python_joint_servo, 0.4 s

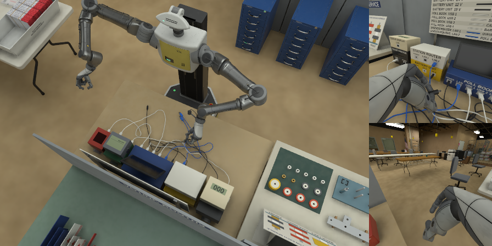R joints 117 105 -123 121 -126 54 -56, 555 -462 222, 46 26 -85, 50 -87 0, 10, tips 17 32 122, 18 70 123, 7 47 80, -11 43 71. L joints 51 87 -62 133 -151 59 -43, 552 294 118, 43 -48 -77, -74 -67 1, 0, tips 18 -42 122, 19 -62 123, 7 -49 67, -11 -47 60. Torso joints 683. Base. Camera 1135 671 1838, -36 -23 -90, -45 89 -5
right.servo_j([2.033, 1.835, -2.152, 2.116, -2.206, 0.947, -0.980])
right.gripper.move(0.010)
right.move_thumb(0.017, 0.032, 0.122)
right.move_index(0.018, 0.070, 0.123)
right.move_middle(0.007, 0.047, 0.080)
right.move_ring(-0.011, 0.043, 0.071)
left.servo_j([0.887, 1.513, -1.090, 2.317, -2.629, 1.025, -0.754])
left.gripper.move(0.000)
left.move_thumb(0.018, -0.042, 0.122)
left.move_index(0.019, -0.062, 0.123)
left.move_middle(0.007, -0.049, 0.067)
left.move_ring(-0.011, -0.047, 0.060)
torso.move(0.683)
base.move(0.000, 0.000, 0.000)

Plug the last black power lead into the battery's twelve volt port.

right.servo_j([2.033, 1.834, -2.153, 2.115, -2.206, 0.946, -0.980])
right.move_index(0.018, 0.069, 0.123)
right.move_ring(-0.010, 0.043, 0.070)
left.servo_j([0.863, 1.401, -1.047, 2.109, -2.645, 1.342, -0.556])
left.move_thumb(0.024, -0.078, 0.098)
left.move_index(0.028, -0.025, 0.094)
left.move_ring(-0.011, -0.046, 0.060)
